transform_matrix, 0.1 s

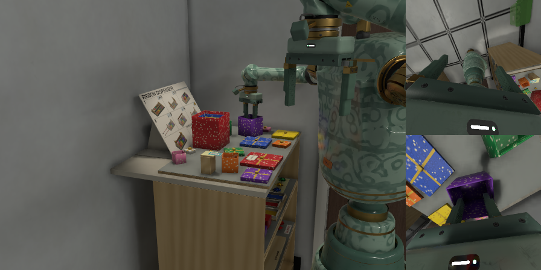R 243 -633 101, 0 0 -100, 54 -84 0, 45. L 379 379 368, 1 0 -100, 50 -86 0, 110. Base. Camera 664 1003 502, -11 -95 -28, -99 12 -3
right matrix: 0.845 0.535 0.002 0.243 0.535 -0.845 0.003 -0.633 0.004 -0.002 -1.000 0.101; gripper: 0.045
left matrix: 0.864 0.503 0.006 0.379 0.503 -0.864 0.004 0.379 0.007 -0.001 -1.000 0.368; gripper: 0.110
base: 0.000 0.000 0.000

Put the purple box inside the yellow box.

right matrix: 0.845 0.536 0.003 0.243 0.536 -0.845 0.002 -0.634 0.004 0.000 -1.000 0.097; gripper: 0.065
